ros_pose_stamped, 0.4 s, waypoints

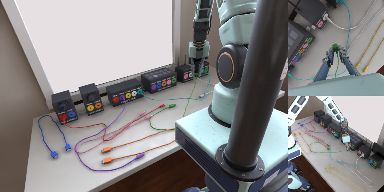R 470 -266 907, 19 -16 -97, -60 -80 1, 19. Base. Camera -208 390 1303, 79 -36 -50, -46 -88 -10
pose: {position: {x: 0.4699, y: -0.2658, z: 0.9068}, orientation: {x: 0.942, y: -0.313, z: 0.117, w: 0.044}}
gripper: {position: 0.0187}
base: {forward: 0.0000, left: 0.0000, turn_left: 0.000}

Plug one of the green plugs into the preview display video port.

pose: {position: {x: 0.5043, y: -0.3746, z: 0.9008}, orientation: {x: 0.979, y: -0.158, z: 0.127, w: 0.026}}
gripper: {position: 0.0000}
base: {forward: -0.0006, left: -0.0001, turn_left: 0.000}
